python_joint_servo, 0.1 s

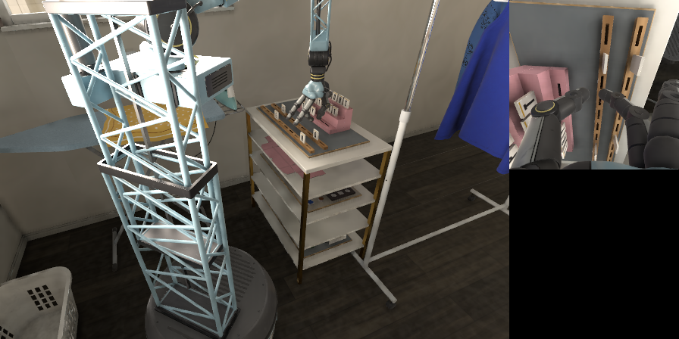R joints 38 62 19 100 -45 25 -123, 669 -259 114, 2 -2 -100, -73 68 -3, 15, tips 0 -20 175, 30 120 161, 0 18 178, -30 124 157. Torso joints 756. Base. Camera -605 -570 709, 73 37 -57, 42 -90 -4
arm.servo_j([0.655, 1.087, 0.335, 1.737, -0.788, 0.432, -2.152])
arm.gripper.move(0.015)
arm.move_thumb(0.000, -0.020, 0.175)
arm.move_index(0.030, 0.120, 0.161)
arm.move_middle(0.000, 0.018, 0.178)
arm.move_ring(-0.030, 0.124, 0.157)
torso.move(0.756)
base.move(0.000, 0.000, 0.000)

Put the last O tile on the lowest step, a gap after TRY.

arm.servo_j([0.706, 1.092, 0.323, 1.785, -0.803, 0.405, -2.182])
arm.move_thumb(0.000, -0.020, 0.176)
arm.move_index(0.030, 0.123, 0.158)
